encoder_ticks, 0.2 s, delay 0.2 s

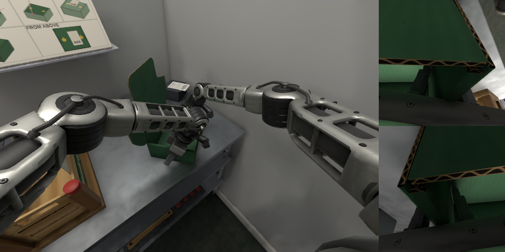R joints 77 14 -102 42 110 -47 -50, 636 -84 30, 26 39 -88, -92 38 -11, 36. L joints 83 -13 -118 58 -90 91 -44, 434 -1 27, 0 48 -88, -89 39 21, 37. Torso joints 476. Base. Head -11 45. Camera 117 -16 502, 70 -14 -70, -20 -98 0
2921,2210,892,2521,3301,1516,1474,36,2990,1899,702,2709,1019,3086,1552,37,476,0,0,2048,1918,2556

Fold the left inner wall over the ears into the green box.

2914,2211,897,2518,3306,1520,1464,36,3012,1917,685,2786,977,3050,1640,36,474,0,0,2048,1917,2556
